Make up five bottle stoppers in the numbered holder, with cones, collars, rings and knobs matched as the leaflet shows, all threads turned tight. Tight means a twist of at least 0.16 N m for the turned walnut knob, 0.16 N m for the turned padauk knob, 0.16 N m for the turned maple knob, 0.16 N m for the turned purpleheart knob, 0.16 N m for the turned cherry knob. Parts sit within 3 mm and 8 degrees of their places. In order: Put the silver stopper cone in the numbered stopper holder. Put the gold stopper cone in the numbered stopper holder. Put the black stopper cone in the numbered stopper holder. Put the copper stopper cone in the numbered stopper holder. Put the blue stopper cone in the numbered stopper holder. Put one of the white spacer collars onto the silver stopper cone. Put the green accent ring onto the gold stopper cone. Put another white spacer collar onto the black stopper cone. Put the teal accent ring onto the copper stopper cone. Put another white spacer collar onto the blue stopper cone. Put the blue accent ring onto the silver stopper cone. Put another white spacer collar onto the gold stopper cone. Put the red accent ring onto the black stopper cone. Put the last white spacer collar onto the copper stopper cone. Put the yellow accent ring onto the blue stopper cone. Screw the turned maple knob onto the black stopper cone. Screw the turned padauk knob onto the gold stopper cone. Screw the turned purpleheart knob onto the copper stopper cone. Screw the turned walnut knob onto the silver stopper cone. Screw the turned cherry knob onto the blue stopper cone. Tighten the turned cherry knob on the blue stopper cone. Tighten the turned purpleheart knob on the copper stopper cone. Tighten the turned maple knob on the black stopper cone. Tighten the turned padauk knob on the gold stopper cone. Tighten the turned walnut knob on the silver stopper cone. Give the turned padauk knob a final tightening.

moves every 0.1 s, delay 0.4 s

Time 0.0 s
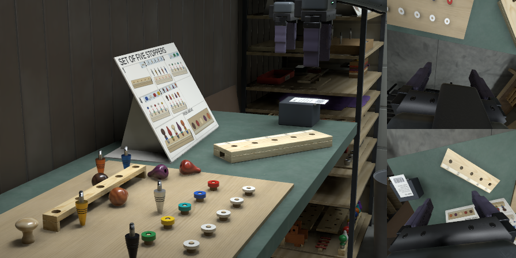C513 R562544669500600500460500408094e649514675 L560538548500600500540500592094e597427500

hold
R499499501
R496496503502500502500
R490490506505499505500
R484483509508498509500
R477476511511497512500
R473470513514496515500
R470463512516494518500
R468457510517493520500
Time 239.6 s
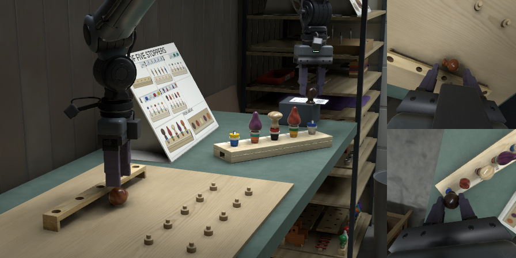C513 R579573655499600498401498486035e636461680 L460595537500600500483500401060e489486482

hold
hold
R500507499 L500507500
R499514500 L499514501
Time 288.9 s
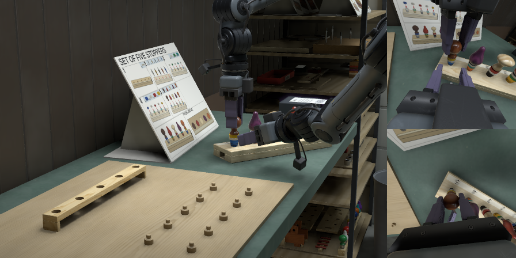C513 R524588627501600500545500589036e578493667 L532594618443536574579500561043e586527505

R500503500500553500500
R500502500500550500500
R500497500500531500500e500498503
R500491500500511500500 L499500501
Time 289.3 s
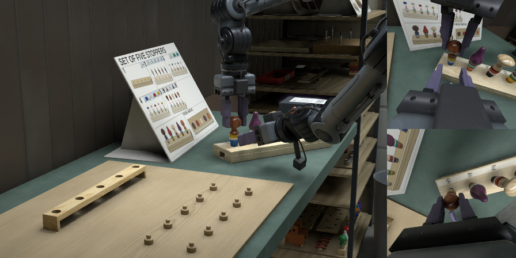C513 R524588627501600500596500529036e580497668 L532594618443536574579500561043e586527505

R500486500e496488505 L495500505500499500500
R500487501e497488506 L491500510
R500492501 L488500513
L487500514
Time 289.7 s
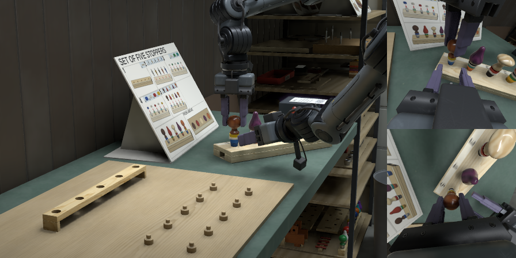C513 R524587627500600500596500473036e581499668 L532595618443536574579500561043e586527505

L487499514
L489499514
L491500512e494500513
L493501509500500500460e494499511
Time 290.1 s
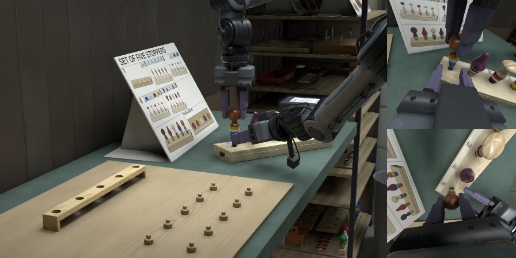C513 R524583627500600500596500472036e579495670 L528595622443536574579500562043e584528509

L496500505500500500460
L499500502500500500460
L500500500500500500461
hold
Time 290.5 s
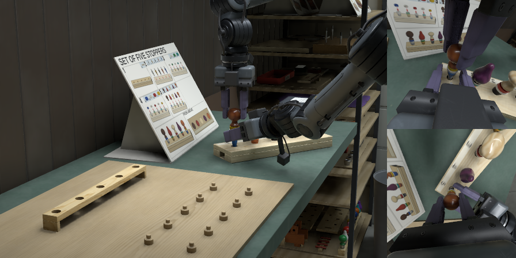C513 R524583627500600500596499472036e579495670 L523595628443536574579500562043e582528515

hold
hold
hold
hold
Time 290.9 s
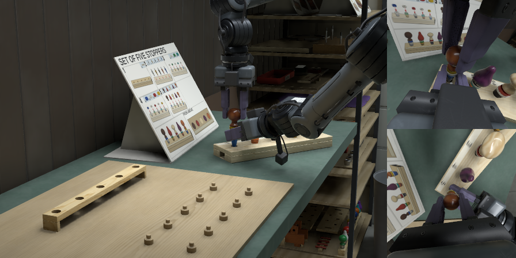C513 R524583627500600500596500472036e579495670 L523594629443536574579500561024e581528517

hold
R500500500500517500500e497493500
R500500500500534500500e496489501
R500499500501539500500e498493499
R500500500501539499500e500494499
R500500500500540499500
R500500501500538500500e499498501
R500500500500524500500
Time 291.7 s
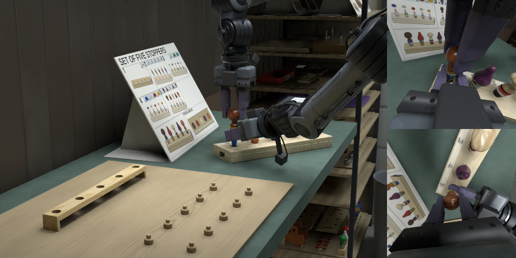C513 R524583627500600499586500449036e579493670 L523594629443535574579500561024e581528517

hold
R500500500500504500500
hold
hold
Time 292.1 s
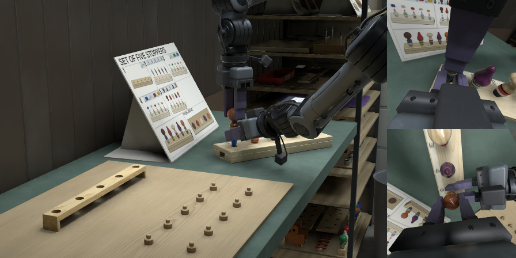C513 R524583627500600499545499411036e578491670 L523594629444536575580500560024e581528517

R500500500500520500500
R500500501501538500500e500502499
R500500501500543499500
R500500500500543500500e500503499
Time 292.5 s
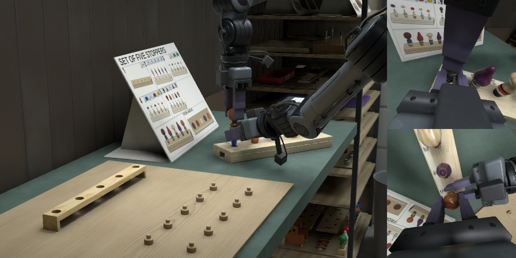C513 R524583627500600499538499408036e578491670 L523594629444536575580500560024e581528517

R500500500500542500500
R501500500500539499500
R501500500500524499500
hold
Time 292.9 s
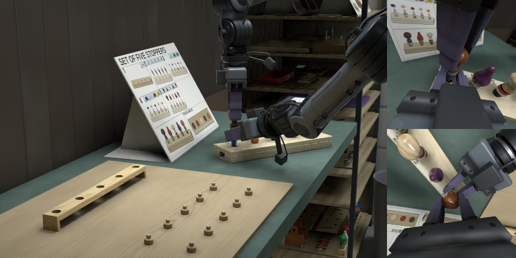C513 R524583627500600500496500400036e578492670 L523594629443536574580500561027e581528517

hold
hold
L499500500500498500518
hold
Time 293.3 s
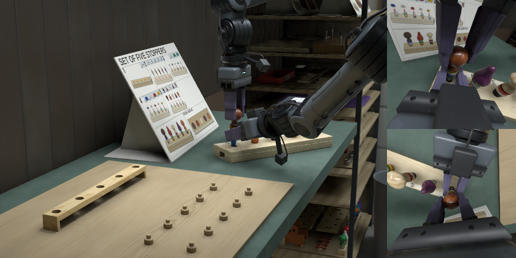C513 R524583627500600499447500415036e579494670 L523594629444536574580500560025e581528517

hold
hold
hold
hold
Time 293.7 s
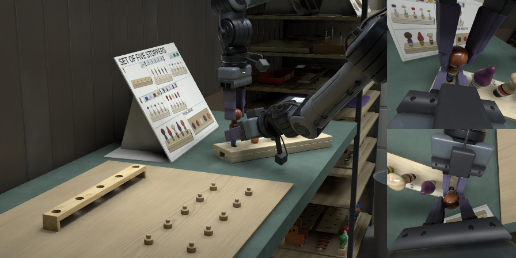C513 R524583627500600499446500416036e579494670 L523594629443536574579500561025e581528517

L502500499
R500500500500499500500 L506500493
L510501487
L515501481
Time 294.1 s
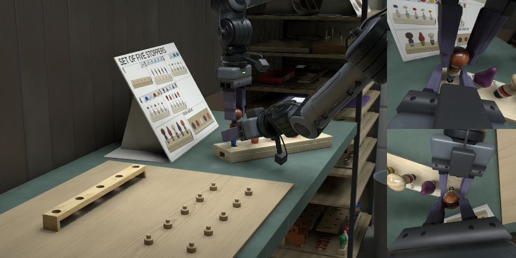C513 R524583627501600499445500416036e579495670 L522594629442536573579500562043e581528517

L517500478
L515500481
L510500487
R499499501 L505500494
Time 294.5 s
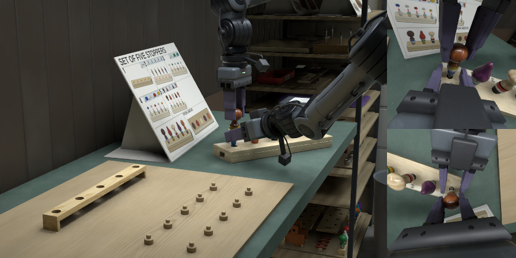C513 R524583627501600499446500416036e579495670 L525595626442536573578500562043e582528514

hold
hold
hold
R500506499
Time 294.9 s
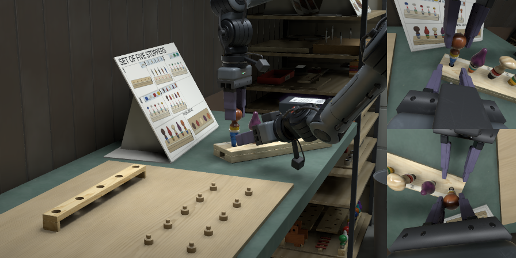C513 R524583627501600499446500416036e579495670 L531594618442536573578500562043e586527506

R500513499500499500511
R500513499
R500510500
R500505500
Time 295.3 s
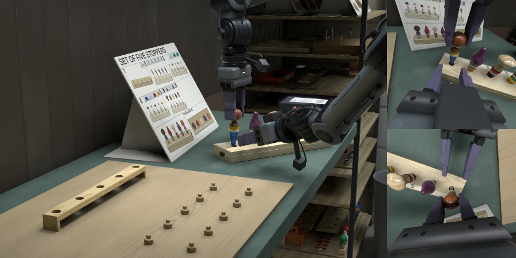C513 R524583627501600499446500416036e579494670 L531594617442536573578500562043e586527505

hold
hold
hold
hold
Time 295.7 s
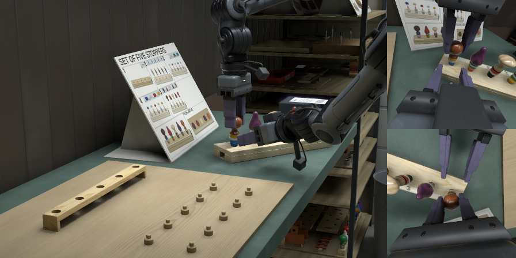C513 R524588627501600499447500415044e580497668 L532594617442536573578500562043e586527505

hold
R500491500500498500500 L508500504
R500481501500495500500 L517500509
R503477503500492500500 L524500514e503506506
R507479503500487500497e497484516 L527500516
R506487503500472500500e495477512 L523500514
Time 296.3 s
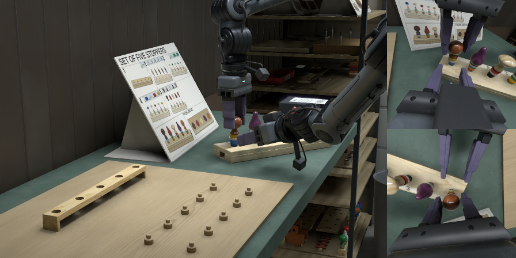C513 R524587627501600499448500415047e579496668 L533594618442536573578500562043e586528505

R503495502500457500500e494476504 L517500510
R502498501500451500500e495479501 L508500504
R502498501500449500500
R503498501499448500500
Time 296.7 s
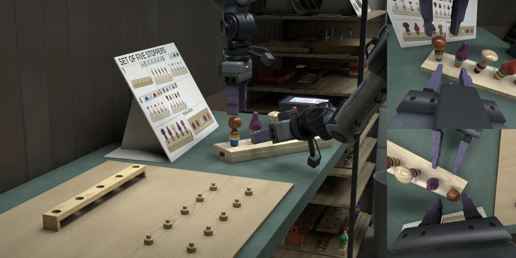C513 R526578628500600500464500407047e579492673 L543595623442536573579500562043e588530507

R503498501499449500500e497485501
R503499502500449500500
R502498501500449500500 L500500500
R503499502500449500500
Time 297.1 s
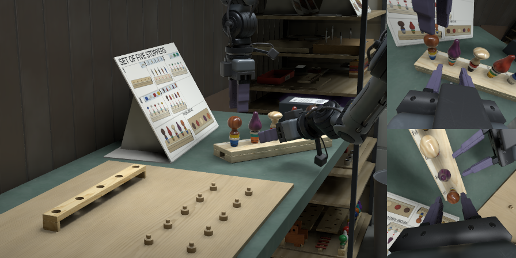C513 R527578628500600500538500408044e577483675 L546595625442536573578500562043e589531509

R503499502500448501500
R503499502499448500500
R503499502500449500500
R503499502500449500500
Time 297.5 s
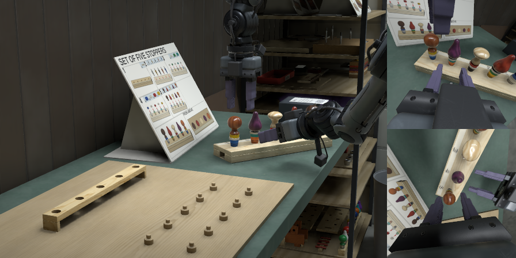C513 R528577629501600500592499462044e576477675 L546595625442536573578500562043e589531509

R504499502500448500500
R504500502499448500500e499483497
R504500502499449500500e500487498
R504499502500449500500e500495502
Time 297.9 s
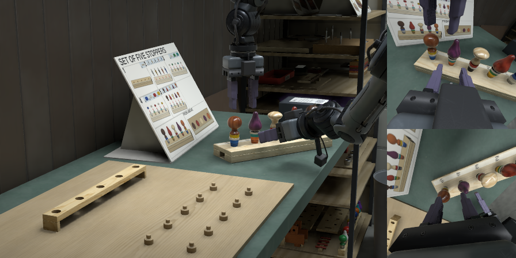C513 R530577630500600500592500539044e575471675 L546595625442536573578500562043e589531509

R504499502500448501500e501500506 L500500500
R503500502499448501500e501499506
R503500503500449500500e500497504
R504500503500449500500e501499503
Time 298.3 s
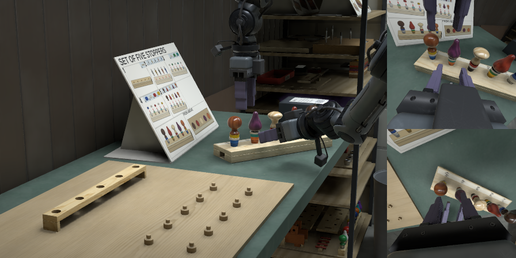C513 R532577631501600500536500593044e575465674 L546595625442536573578500562043e589532509

R504500502500448500500e501501504
R504500502500448500500e500499505
R504500502499449500500e501497503
R504500502500448500500e501499503
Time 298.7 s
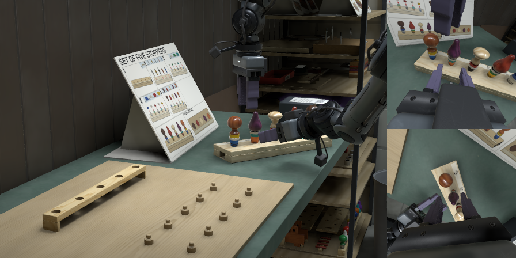C513 R533576632500600500459500591044e576464676 L546595625442536573578500562043e589531509

R504500502500448500500e500496502
R503499502500449500500e501497503 Le500498500
R503500503500449500500
R505501503500449500500
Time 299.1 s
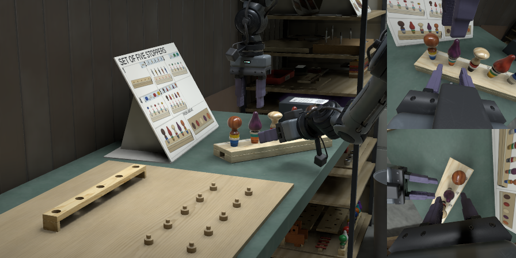C513 R535577633500600500406500534044e576463678 L546595625442536573578500562043e589531509

R503498501499452500500
R502500501500459500500
R503501501500466500500
R502502501500477500500
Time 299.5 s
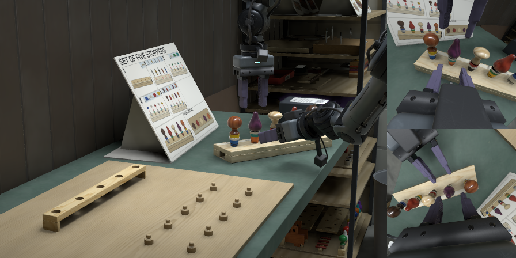C513 R537576634500600500410500457044e576462678 L546595625442536573579500562043e589532509

R501503501500486500500
R501502500500493500500
hold
hold
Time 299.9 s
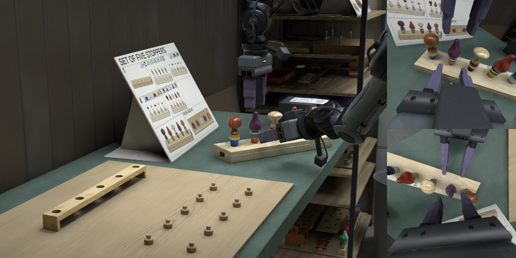C513 R538577635500600500448500414044e576456675 L546595625442536573578500562043e589532509

R500506501
R500513501
R500517500
R500518500
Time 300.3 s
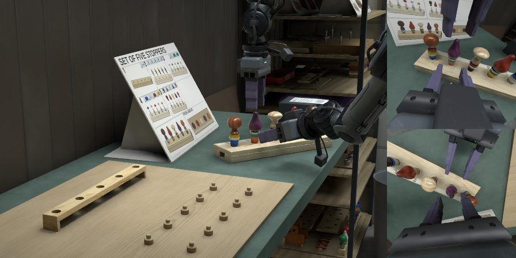C513 R538577635500600500457500410044e576455674 L546595625442536573578500562043e589532509

R500519500
R500518500500500500460
R500515499500500500460
R500512500500500500460
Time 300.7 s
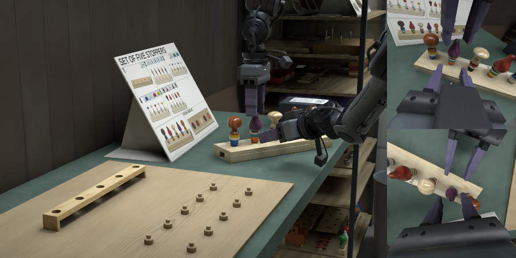C513 R538583635500600500456500410044e575459673 L546595625442536573578500562043e589532509

R500507501
hold
R500500500500500500490
R500500500500500500490
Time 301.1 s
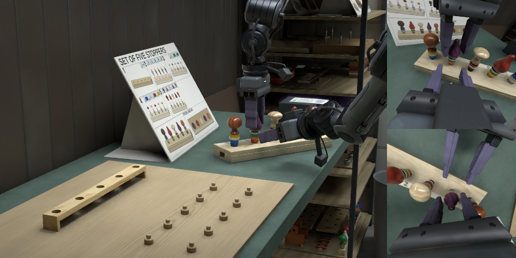C513 R538590635500600500456500410044e575465671 L546595625442536573578500562043e589532509

R500500500500500500490
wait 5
R500501500500523500500
R500502500500546500500
R500502500500554500500
R500502500500555500500
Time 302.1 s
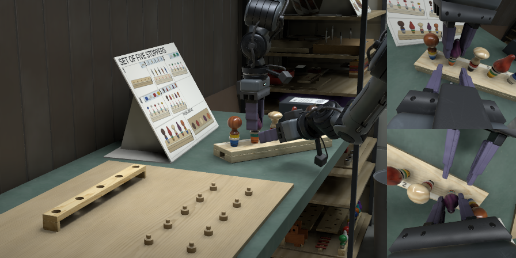C513 R538591635501600500456500410033e575467671 L546595625442536573578500562043e589532509

R500502500500554500500
R500502500500554500500
R499502500500555500500
R499502500500555500500
